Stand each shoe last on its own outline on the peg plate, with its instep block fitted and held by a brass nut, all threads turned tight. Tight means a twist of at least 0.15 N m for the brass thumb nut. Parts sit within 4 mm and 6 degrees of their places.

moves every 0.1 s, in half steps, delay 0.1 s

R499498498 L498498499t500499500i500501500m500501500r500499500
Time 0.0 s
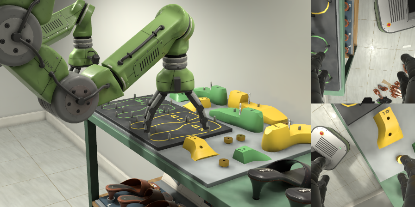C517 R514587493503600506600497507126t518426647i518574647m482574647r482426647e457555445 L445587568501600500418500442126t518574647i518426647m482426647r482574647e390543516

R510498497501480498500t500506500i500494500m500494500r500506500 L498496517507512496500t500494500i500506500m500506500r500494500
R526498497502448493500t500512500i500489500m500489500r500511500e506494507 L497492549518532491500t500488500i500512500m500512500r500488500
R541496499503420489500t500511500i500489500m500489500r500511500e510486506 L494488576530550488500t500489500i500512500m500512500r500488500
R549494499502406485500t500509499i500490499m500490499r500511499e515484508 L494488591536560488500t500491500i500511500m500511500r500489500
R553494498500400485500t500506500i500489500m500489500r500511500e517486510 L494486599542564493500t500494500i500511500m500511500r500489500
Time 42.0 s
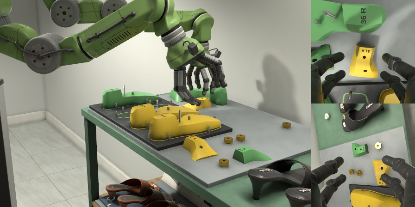C517 R534568501553585494420547464067t518459647i518541646m482541647r482459647e430545512 L545599621504600503548500412065t518541647i518459646m482459646r482541646e465525616

L497540497
L498548499
L498544501
L496536501
L498520499
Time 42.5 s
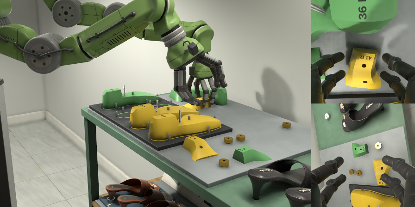C517 R534568501553585494420547464067t518459647i518541646m482541647r482459647e430545512 L545610621504600503548500413065t518541647i518459646m482459646r482541646e467530616

L498506499
hold
L496498501
Lt500494500i500506500m500506500r500494500
Lt500489500i500511500m500511500r500489500
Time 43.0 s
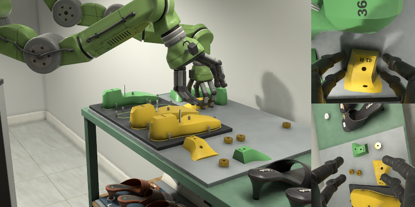C517 R534568501553585494420547464067t518459647i518541646m482541647r482459647e430545512 L545612621504600503548500413065t518540647i518459646m482459646r482541646e467532616

Lt500488500i500512500m500512500r500488500
Lt500488500i500512500m500499500r500488500
Lt500502500i500512500r500501500
Lt500487496i500517495m500523495r500482495
Lt500474489i500535484m500545483r500464485
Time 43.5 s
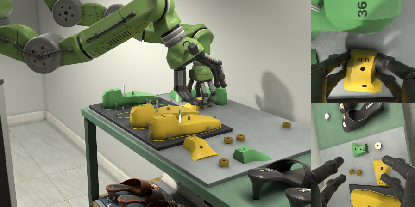C517 R534568501553585494420547464067t518459647i518541646m482541647r482459647e430545512 L545612621504600503548500413043t518532647i518472647m482462647r482533647e467531616

Lt500461482i500545474m500555473r500449473
Lm500553474
hold
Lr500451474
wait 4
L496498499
hold
hold
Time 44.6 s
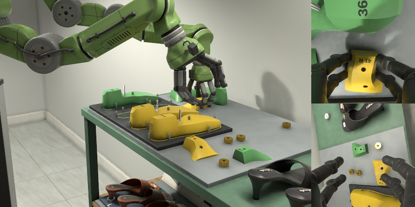C517 R534568501553585494420547464067t518459647i518541646m482541647r482459647e430545512 L545612621504600503548500413038t518529646i518475646m482466646r482531646e466532616

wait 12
L496470501
L495442497500496500500
L493420481500478500500
L487414462500456500500
L483424445500434500500
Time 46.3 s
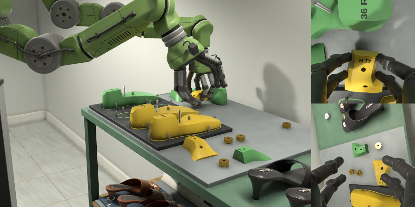C517 R534568501553585494420547464067t518459647i518541646m482541647r482459647e430545512 L544602620504600503554500416038t518529646i518475646m482466646r482530646e464529616

L478446434501420502500
L478466427499414502500
L478478427499412502500
L478488427501412502500
L478492429500412500500
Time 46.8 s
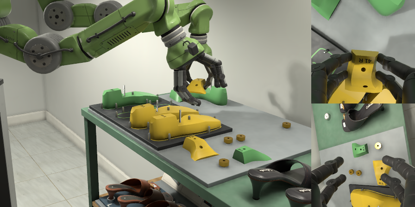C517 R534568501553585494420547464067t518459647i518541646m482541647r482459647e430545512 L539589603502600505596500471038t518529646i518475646m482466646r482530646e461528608

L476494430500412500500
L476494430498414501500
L478494429498414501500
L478496429498414501500
L477496432500412500500
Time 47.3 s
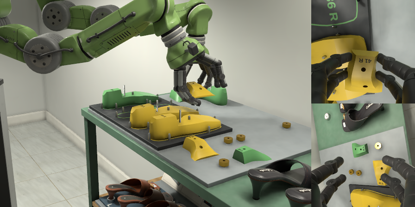C517 R534568501553585494420547464067t518459647i518541646m482541647r482459647e430545512 L533588583498600504587500550038t518529646i518475646m482466646r482530646e460532599

L477494432500412500500
L477494432498414501500
L476496430498414501500
L477496432498414501500
L477494432498414501500
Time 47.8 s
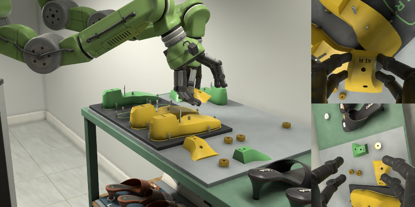C517 R534568501553585494420547464067t518459647i518541646m482541647r482459647e430545512 L528587564495600501524500597038t518529646i518475646m482466646r482530646e459535591

L477496432500412500500
L478496436499416498500
L481496445498430499500
L484496459498446501500t501465484i499544475m499553474r499451474
L490496480500470500500
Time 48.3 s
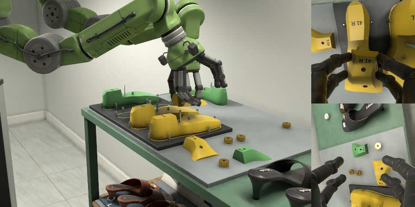C517 R534568501553585494420547464067t518459647i518541646m482541647r482459647e430545512 L522587547496600498451500587038t518529646i518475646m482466646r482530646e457538584

hold
hold
hold
L499498502
hold
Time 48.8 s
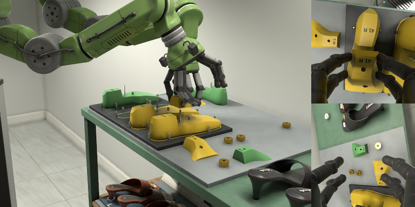C517 R534568501553585494420547464067t518459647i518541646m482541647r482459647e430545512 L521586544496600497440500580038t519529646i518475646m482466646r482531646e457539583

L496502501
L496506501
L497510503498502499500
L499510502
L497510503500502500500
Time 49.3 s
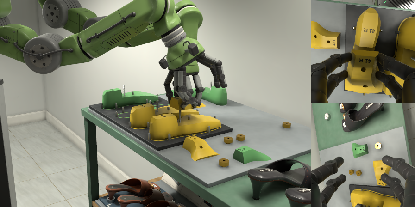C517 R534568501553585494420547464067t518459647i518541646m482541647r482459647e430545512 L521588544497600496441501580038t519529646i518475646m482466646r482531646e457540583

L496508501
L497510503499502498500
L499510502
L497510503
L498508501
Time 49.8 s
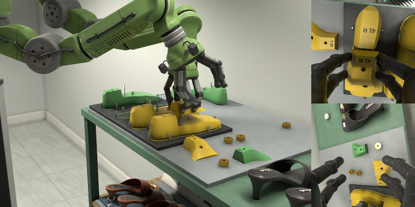C517 R534568501553585494420547464067t518459647i518541646m482541647r482459647e430545512 L521592544497600497442501581038t519529646i518475646m482466646r482531646e456541583

L499508502
L499508502
L497510503
L497510503
L497510503
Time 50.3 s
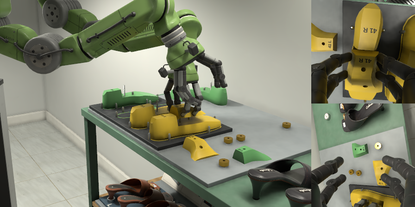C517 R534568501553585494420547464067t518459647i518541646m482541647r482459647e430545512 L521595544497600497442501581038t519529646i518475646m482466646r482531646e456542583

L496510501
L498508501
L499508502
L497510503
L497510503
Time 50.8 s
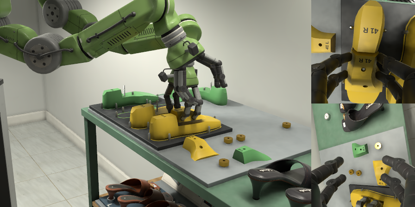C517 R534568501553585494420547464067t518459647i518541646m482541647r482459647e430545512 L521598544497600497442501581038t519529646i518475646m482466646r482531646e456543583

L499508502
L499508502
L497508503
hold
hold
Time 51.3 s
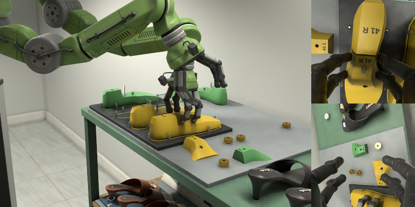C517 R534568501553585494420547464067t518459647i518541646m482541647r482459647e430545512 L521600544497600497442501581038t519529646i518475646m482466646r482531646e456544584

L498502501t500478493i500529488m500535489r500467488
L498500501500500500500t500496499i500506499m500507499r500494499
Lt500501500i500499500m500499500r500501500
Lt500501500i500499500m500499500r500501500
Lt500501500i500499500m500499500r500501500
Lt500502500i500498500m500498500r500501500
Lt500502500i500498500m500498500r500502500
Lt500502500i500498500m500498500r500502500
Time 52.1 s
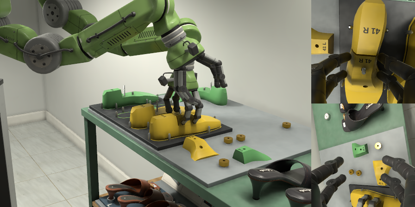C517 R534568501553585494420547464067t518459647i518541646m482541647r482459647e430545512 L521600543497600497442501581046t518533646i518471646m482462646r482534646e456544583

hold
Lm500501500
R496506507501500504500 L497486505t500501500i500495500m500502500
R495526520502498516500 L498462509499500498500m500503500
R493548533504496528500 L499446527500498492500
R491568544505494540500 L501448564499492480500
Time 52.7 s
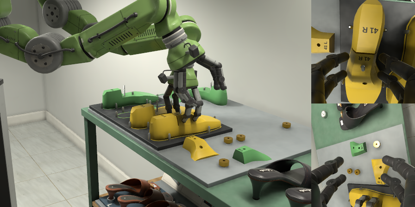C517 R534571502548587495417544464067t518459647i518541646m482541647r482459647e432544512 L521597544498600497442501581052t518535646i518467646m482463646r482535646e455544584

R489582551505494548500 L503456595496488470500t500505500i500494500m500497500r500505500
R490584555506492550500 L503464609495488468500t500508501i500492501m500493501r500508501
R491578550506494546500 L504470613497488468500
R492562539506494536500 L504472613498488471500t500504500i500496500m500496500r500504500
R493542527504496524500 L506472610499488473500
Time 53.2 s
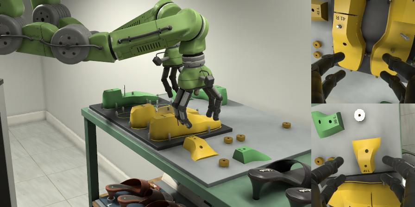C517 R531593515509600502408509461067t518459647i518541646m482541647r482459647e449539515 L524586567523597493437520575067t518542647i518459647m482458647r482542647e443555597

R493518512 L505474609500486477500
R494504502502500501500 L503472609503486481500
L504472611503488482500
L507472608502488485500
L509472608503486487500
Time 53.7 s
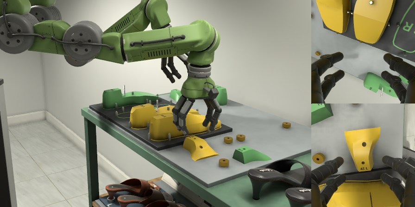C517 R530598518497600505409500459067t518459647i518541646m482541647r482459647e454537515 L526578596543590496435534568070t518543646i518457646m482457646r482543646e433561609

R500498500 L507474610505486488500
L507474608506486490500
L506472604504486493500
L506472596505488495500
L504478576505490496500
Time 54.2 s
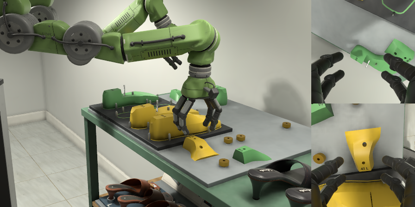C517 R530598518498600505409500459067t518459647i518541646m482541647r482459647e454537515 L529571625552585504431539560070t518543646i518457646m482457646r482543646e433561617

L502488539
hold
hold
hold
L496498499
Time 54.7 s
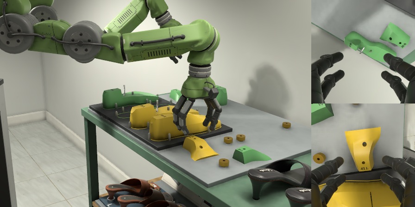C517 R530598519498600505409500459067t518459647i518541646m482541647r482459647e454537515 L531568635553585508429539558070t518543646i518457646m482457646r482543646e435559620

R498500501
R498514501
R498532499
R498544499
R498548499
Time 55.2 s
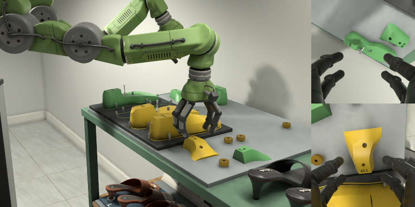C517 R530602519497600505409500459067t518459647i518541646m482541647r482459647e454539515 L530568635553585508429539558070t518543646i518457646m482457646r482543646e435559619

R498542501
R498530499
R498516501
hold
hold
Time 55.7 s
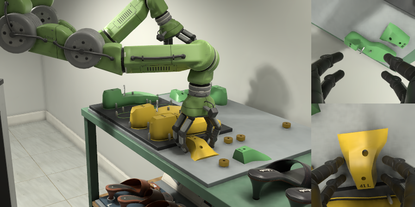C517 R530612518497600505409500459067t518459647i518541646m482541647r482459647e454542515 L530568635553585508429539558070t518543646i518457646m482457646r482543646e435559619

R496498499t500502500i500498500m500498500r500502500
Rt500507500i500493500m500493500r500507500
R498498499t500512500i500488500m500488500r500512500
Rt500508500i500488500m500488500r500512500
Rt500497499i500492500m500492500r500512500
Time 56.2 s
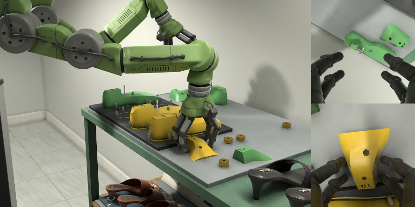C517 R530612518498600505409500459055t518465647i518536647m482535647r482465647e454542515 L530568635553585508429539558070t518543646i518457646m482457646r482543646e435559619

Rt500506499i500495499m500495499r500505499
Rt500523494i500476493m500476493r500522492
Rt500538487i500459482m500459481r500540480
Rt500541482i500450474m500451473r500546473
Rr500544475
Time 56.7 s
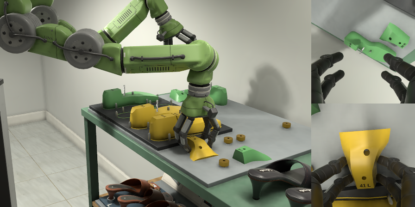C517 R530612518498600505409500459049t518467646i518532646m482530646r482476646e454542515 L530568635553585508429539558070t518543646i518457646m482457646r482543646e435559619

Ri500450474m500451474
Rt500538484
hold
hold
hold
hold
R498500499
hold
hold
R498500499500500500500
hold
hold
hold
hold
hold
Ri500450473r500542476
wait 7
R498474499
R498446501
R497420505499494498500
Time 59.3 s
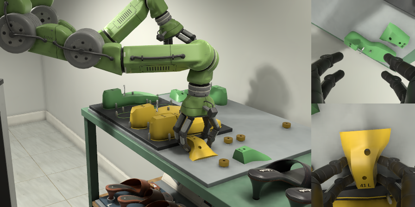C517 R530610518497600504409499459048t518468646i518532646m482530646r482476645e454542515 L530568635553585508429539558070t518543646i518457646m482457646r482543646e435559619

R491406513500488500500
R483406530500474500500
R474416549501458502500
R463446568499440502500
R456472583501426502500
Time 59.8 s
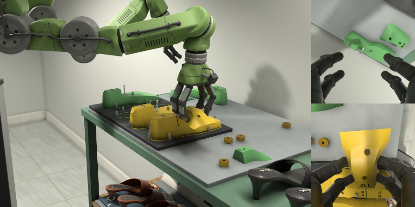C517 R527588524497600504418500443048t518468646i518532646m482530646r482476645e451533518 L530568635553585508429539558070t518543646i518457646m482457646r482543646e435559619

R452492590501420502500
R452498590500418500500
R452502590500418500500e476488534
R450502590501418502500e480484533 Le498496501
R450502589501420502500e482496532
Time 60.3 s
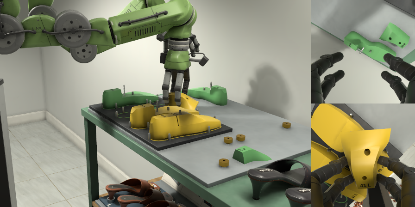C517 R515585547496600500477499403048t518468646i518532646m482530646r482476645e444530526 L530568635553585508429539558070t518543646i518457646m482457646r482543646e435559619

R451502586501422502500e484506531
R459500576502430499500
R467500561502444499500
R479500535502468499500m500451473r500542477
hold
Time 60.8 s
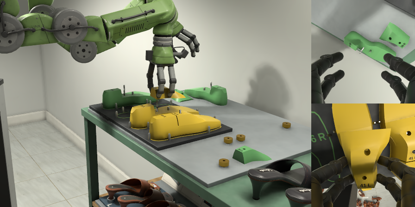C517 R504586569496600497542499409048t518468646i518532646m482530646r482476645e439530534 L530568636553585508429539558070t518543646i518457646m482457646r482543646e435559619

hold
hold
hold
hold
R498504499501498502500
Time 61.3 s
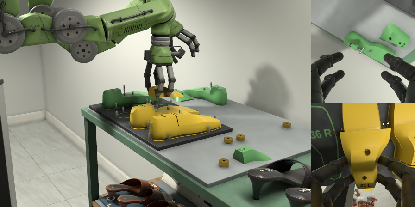C517 R504586570496600497546499411048t518468646i518532646m482530646r482476645e439530534 L530568635553585508429539558070t518543646i518457646m482457646r482543646e435559619

R498508499
R498510499500498500500
R498508499499496498500
R496510499500496500500
R496510499500496500500
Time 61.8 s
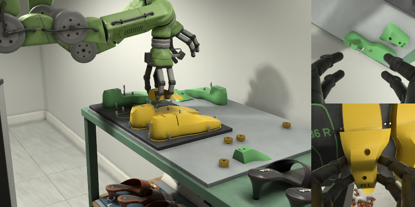C517 R504589571496600497548499412048t518468646i518532646m482530646r482476645e439530534 L530568636553585508429539558070t518543646i518457646m482457646r482543646e435559619

R496510499500496500500
R498508499
R498510499
R498510499500500500500
R498510499
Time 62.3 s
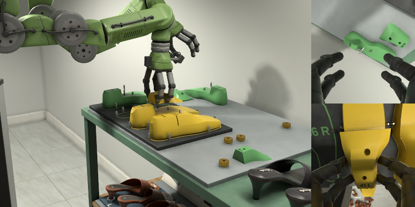C517 R503592571495600497550499413048t518468646i518532646m482530646r482476645e439532534 L530568636553585508429539558070t518543646i518457646m482457646r482543646e435559619

R498508499
R498508499
R498510499
R499510498
R498510499
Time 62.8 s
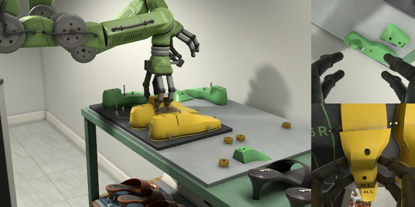C517 R503595571495600496550499413048t518468646i518532646m482530646r482476645e439533535 L530568636553585508429539558070t518543646i518457646m482457646r482543646e435559619

R498508499
R498510499
R499510498
R498510499
R498508499i500450472r500542478
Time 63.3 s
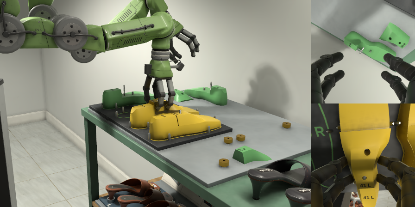C517 R503598571495600496550499414048t518468646i518532646m482530646r482476645e439535535 L530568636553585508429539558070t518543646i518457646m482457646r482543646e435559619

R498510499
R498508499
hold
hold
R498502499t500533488i500455478m500457479r500537483
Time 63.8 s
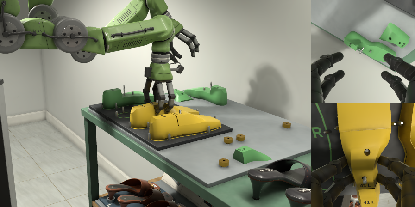C517 R503600571496600497550499413048t518468646i518532646m482530646r482476645e439536535 L530568636553585508429539558070t518543646i518457646m482457646r482543646e435559619

Rt500514497i500479494m500480494r500517495
Rt500499500i500500501m500500501r500500501
Rt500499500i500501500m500501500r500499500
Rt500499500i500501500m500501500r500499500
Rt500499500i500501500m500501500r500499500
Rt500498500i500501500m500501500r500498500
Ri500501500
hold
R498498499
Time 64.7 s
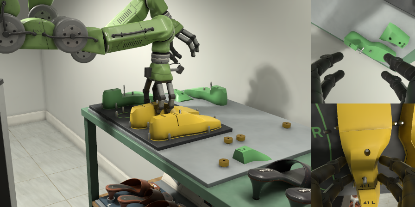C517 R503600571495600497550499413056t518463646i518535647m482534647r482472646e439536535 L530568636553585508429539558070t518543646i518457646m482457646r482543646e435559619

R498496499 L499498498
R499480498t500501500 L506504500509514504500
R499462498501502498500t500502500 L514512505519532509500
R510442499507516488500m500501500r500495500 L525520510531552516500
R523430502514534475500t500500501i500501500m500502500r500493500 L534526511539568520500
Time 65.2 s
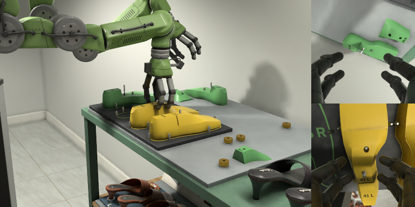C517 R504595571497600498549499413055t518464646i518536647m482534647r482472646e438534534 L533570636550586508438530572070t518543646i518457646m482457646r482543646e436558620

R536424503522550467500t500497500i500503500m500504500r500491500 L539528512541578522500
R543426505531558462500t500497500m500504500 L539528514542582524500
R545430504537560463500 L539530514540584524500
R543436505540556466500 L539530514537586523500
R536448504536546471500 L539530514534586524500
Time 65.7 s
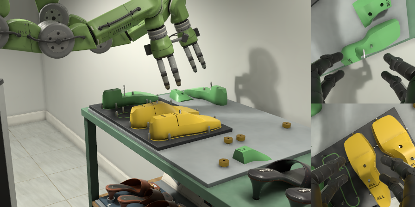C517 R515575572531594516504516401060t518462646i518538646m482538647r482463646e431538529 L543579640537593509504489599070t518543646i518457646m482457646r482543646e448551622

R528460503530534479500 L539530514532586524500
R515478500518518489500 L541530514529586523500
R504492501507506494500 L539528512525584522500
L530522510519570517500
L521516509514552513500
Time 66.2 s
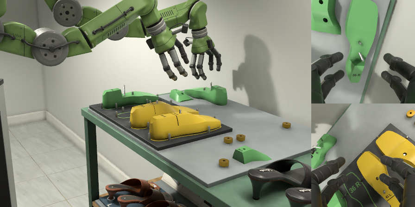C517 R521568573548585524487534407061t518462646i518538646m482538647r482462646e427543526 L554588644523597510575476561070t518543646i518457646m482457646r482543646e463540624

R495498497 L511508503508530506500
L502500499504512501500
hold
hold
hold
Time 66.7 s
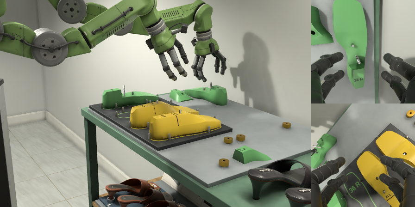C517 R521568573548585524487534407061t518462646i518538646m482538647r482462646e426543526 L556590645521597511586476544070t518543646i518457646m482457646r482543646e467535625

hold
hold
L499498496
hold
hold
hold
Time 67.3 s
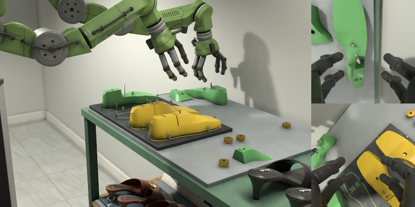C517 R521568573548585524487534407061t518462646i518538646m482538647r482462646e426543526 L557590645521597511586476545070t518543646i518457646m482457646r482543646e467535625

L496526499
L493554498
L493572498
L498574499499500498500
L498560499
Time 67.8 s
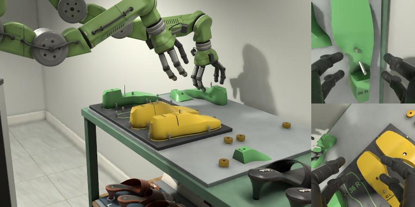C517 R521568573548585524487534407061t518462646i518538646m482538647r482462646e426543526 L556602645521597511586477545070t518543646i518457646m482457646r482543646e467538625

L498538499
L498518499
hold
hold
Lt500497500i500501500m500503500r500497500
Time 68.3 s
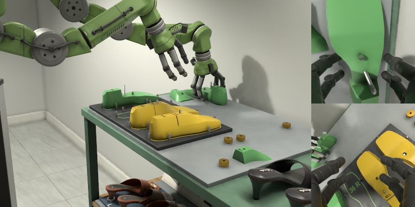C517 R521568573548585524487534407061t518462646i518538646m482538647r482462646e426543526 L556609644521597511586476545071t518543646i518456646m482457646r482543646e467540625

Lt500491500m500509500r500491500
Lt500488500m500512500r500488500
Lt500488500m500512500r500488500
Lt500501500m500512500r500488500
L496500499t500493498i500512499m500509498r500492498
Lt500478494i500534494m500529491r500473491
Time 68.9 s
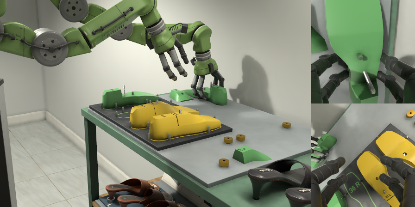C517 R521568573548585524487534407061t518462646i518538646m482538647r482462646e427543526 L556609644521597511586476545064t518536647i518455646m482467647r482532647e467540625

Lt500464487i500551483m500545479r500455479
Lt500461484i500554479m500549474r500450474
Lr500451474
hold
Lr500452475
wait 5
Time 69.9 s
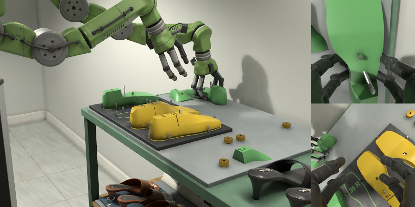C517 R521568573548585524487534407061t518462646i518538646m482538647r482462646e426543526 L556609645521597511586477545058t518533646i518459646m482469646r482530646e467539625

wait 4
L495472497500502500500
L490448492500506500500
L471432477501522498500
L442438456501538498500
L423456440499550498500
